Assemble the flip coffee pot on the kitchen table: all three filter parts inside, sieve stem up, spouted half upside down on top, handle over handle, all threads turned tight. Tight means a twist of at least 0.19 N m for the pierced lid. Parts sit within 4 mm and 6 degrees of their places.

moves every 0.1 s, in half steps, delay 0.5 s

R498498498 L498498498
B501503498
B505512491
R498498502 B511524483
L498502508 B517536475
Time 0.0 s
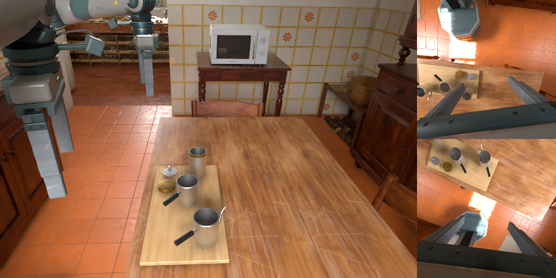C529 R437573355500600500530500405128e434518271 L450580484500600500470500595128e369525509

B521545469
B524551465
B526555462
R496498496 B527556460
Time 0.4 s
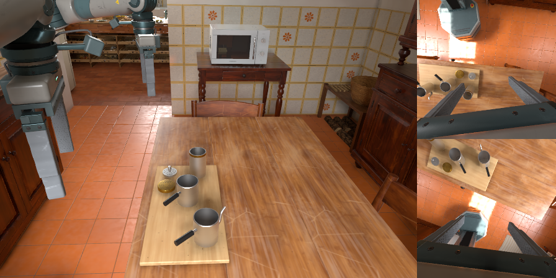C529 R437573354500600500528500404128e433518271 L452579483500600500471500596128e371525510

B526554461
B523550465
B520543469
B516534475
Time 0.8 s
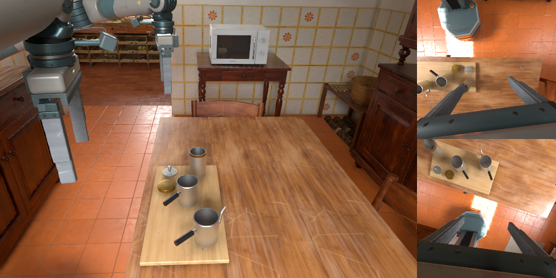C529 R440573366500600500519500402128e428518281 L467580493500600500481500598128e387525524

B510524483
B505512492
hold
hold
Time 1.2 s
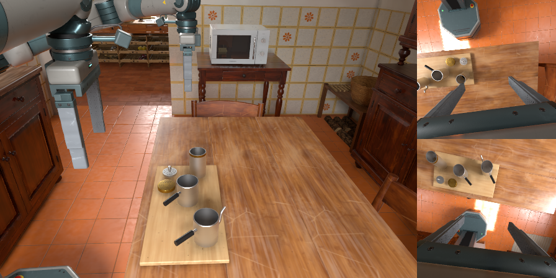C529 R443573376500600500508500400128e421518293 L485580499500600500492500600128e409525539

hold
hold
hold
hold
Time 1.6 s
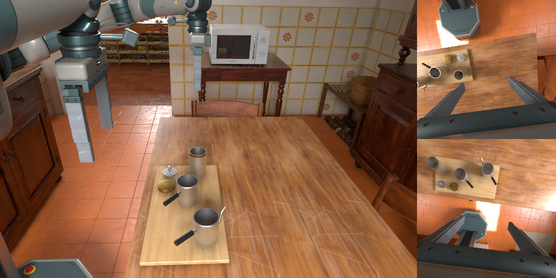C529 R444573380500600500504500400128e418518299 L491580501500600500496500600128e420525546

hold
hold
hold
hold
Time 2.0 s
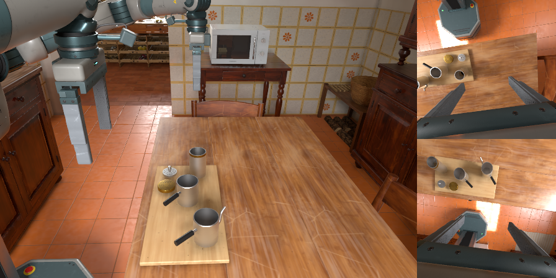C529 R444573379500600500504500400128e419518299 L491580500500600500496500600128e420525545

hold
R505510524500500500460 L494512498490490506460
R512524548500500500460 L492524494478478513460
R523542579500500500460 L488542492463462521460
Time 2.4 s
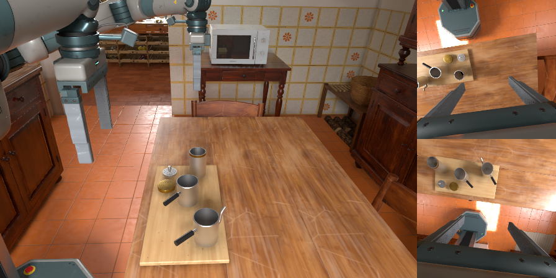C529 R444573379500600500504500400128e419518299 L491580500500600500496500600128e420525546

R530552601500498500500e565512586 L488554492451450528485
R532560615 L486560495447440534500
R532560619 L486558493445434538500
R532562619502498498460 L488554492447432542500
R532562617502498498460 L490552492448432544500
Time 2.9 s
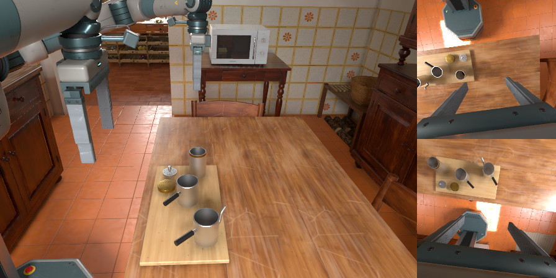C529 R445574382500600500504500400128e421518302 L490581500497600495491504600095e420527546

R532562615502498498460e550528612 L494550494450430546500
R534562615502498498475 L498548496452430548500
R534562617 L500544500454430550500e469574533
R534562617 L502542504456432550500e459566535
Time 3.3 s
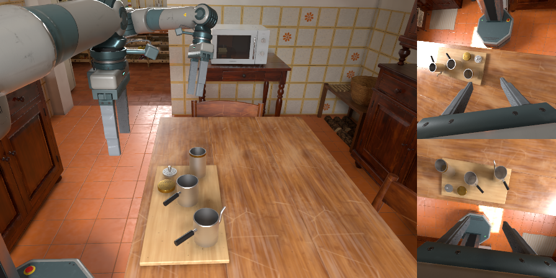C529 R450584400499600499504499400088e432520317 L489591498486592464458527586080e418538552

R534562617502498498500 L504540508458434550500
R534562615 L504540510460438547500
R534562615 L504530510467450539500
R534564613502498498500 L504522508475462531500
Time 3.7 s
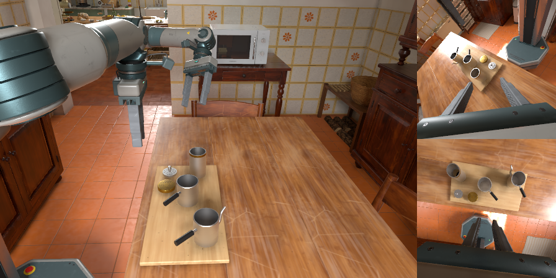C529 R456595420499600499506499400030e441525336 L488600497486573433421532552080e413552559

R530572599 L502510504487478518500
R523582579 L500504500
R514580550 L498498496498496502500
R507570524
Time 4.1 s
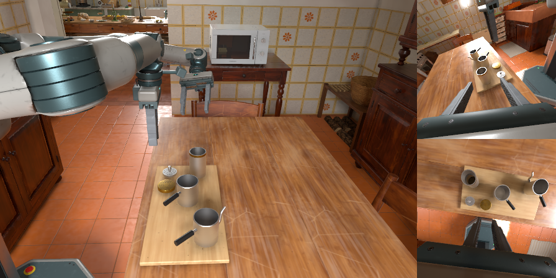C529 R462606440499600499506499400030e446532357 L489608499498550414401514510080e405563565

R502544506
hold
L498498498
hold
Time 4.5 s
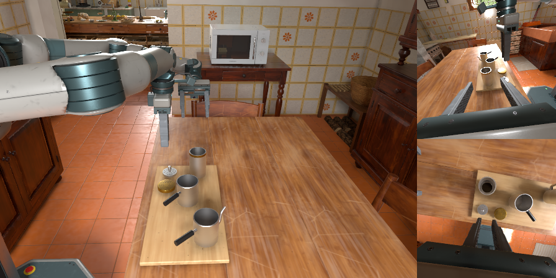C529 R467618457499600499507499400030e447541375 L490611500507541409400500493080e401567568

hold
hold
hold
hold
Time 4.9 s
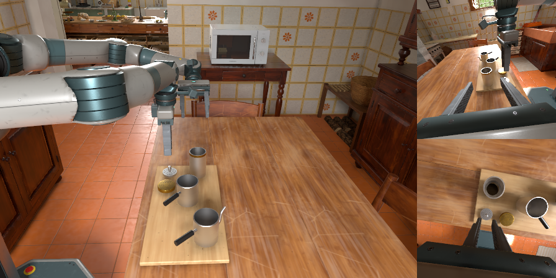C529 R468627461499600500507500400030e447547379 L490611500507541409400500492080e401567569

hold
R498496496 L496494494
R496496496 L494494494
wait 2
R498496498
hold
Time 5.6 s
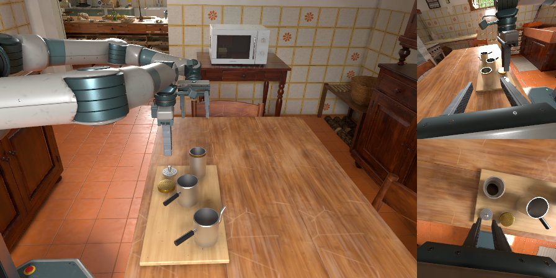C529 R468627461500600500507500400030e447547379 L490611500507541409400500492080e401568568

hold
R500518498
R500540498
R500564498500498500500
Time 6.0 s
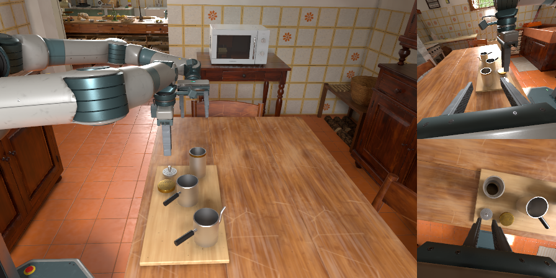C529 R468627461500600500507500400030e447547379 L489611500507541409400500492080e400567569

R500572500
R500566500
R498554498500500498500
R498542498
R498532498
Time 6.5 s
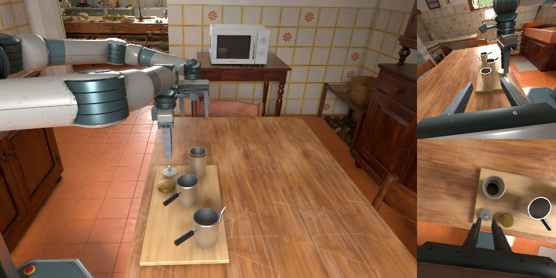C529 R468631461500600500507500400030e447548379 L489611500507541409400500492080e400567569

R498520498
hold
hold
hold
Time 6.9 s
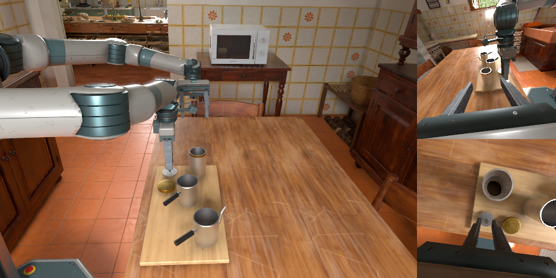C529 R468642461500600500508500400030e447555380 L489611500507541409400500492080e400567569

hold
R498498498500500500470
hold
hold
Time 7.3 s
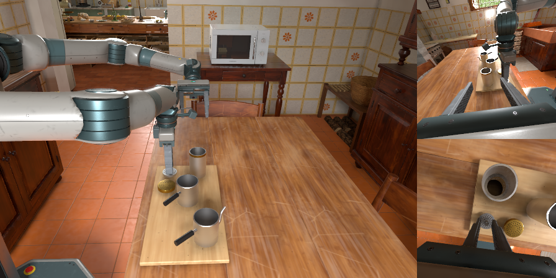C529 R468646461500600500508500400030e447558381 L489611500507541409400500492080e400567569

hold
R498486498
R498462498
R498430498
R498400496e500436494
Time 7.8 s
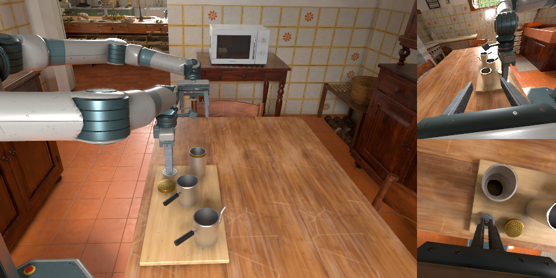C529 R468646461500600500508500400011e447558381 L489611500507541409400500492080e400567569

R502382498500498500500
R510372498
R532386499
R566412498500498500500
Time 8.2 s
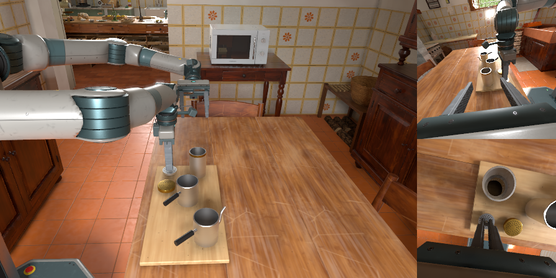C529 R468642461500600500508500400010e447557380 L489611500507541409400500492080e400567569

R594446499
R612472498500498500500
R600496498
R572518497
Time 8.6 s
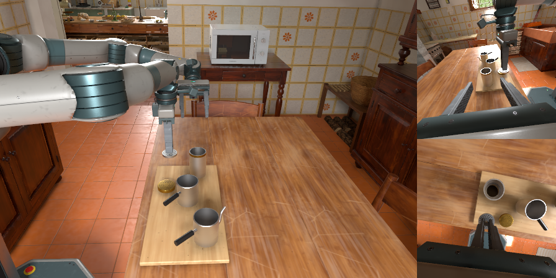C529 R470623461501600500509500400010e447545379 L489611500507541409400500492080e400567569

R540524497
R518520495
hold
hold
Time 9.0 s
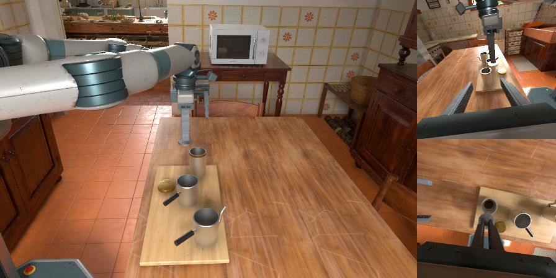C529 R485614461499600500510500400010e446541384 L489611500507541409400500492080e400567569

hold
hold
hold
hold
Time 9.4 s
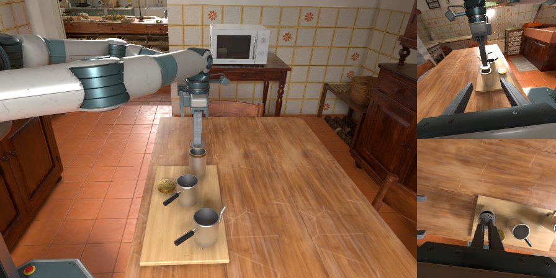C529 R493618461500600500510500401010e445545390 L489611500507541409400500492080e400567569

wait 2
R496506498
R496516498
R496524498
R496524498
R498522498
R498520496
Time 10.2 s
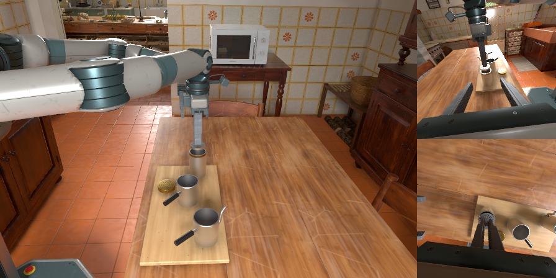C529 R493618461500600500510500401010e445545391 L489611500507541409400500492080e400567569

hold
R498506496
hold
hold
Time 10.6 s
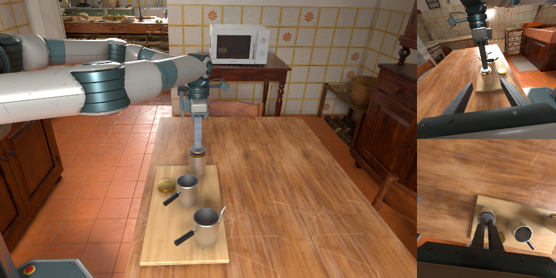C529 R493622461500600499510499401010e445547391 L489611500507541409400500492080e400567569

hold
R496512498
R496524498
R496532498
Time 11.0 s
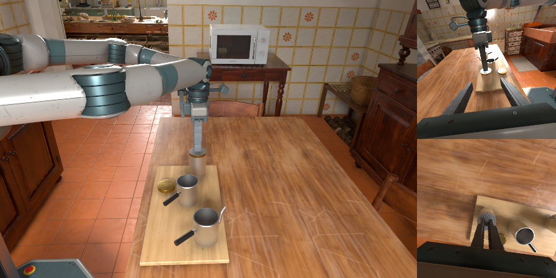C529 R493625461500600500510500401010e445549391 L489611500507541409400500492080e400567569

R498530498
R498526498
R498518498
hold
hold
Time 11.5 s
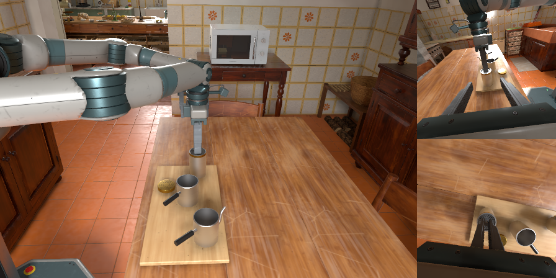C529 R493627461500600499510499401010e445550391 L489611500507541409400500492080e400567569

hold
hold
R496498496500500500510
R496498496500500500509
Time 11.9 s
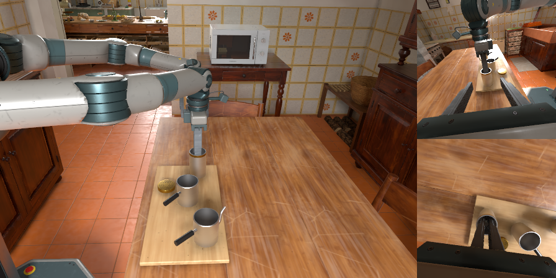C529 R493632461500600499510499401010e445553391 L489611500507541409400500492080e400567569

hold
hold
R498486498
R498464498
R496440496
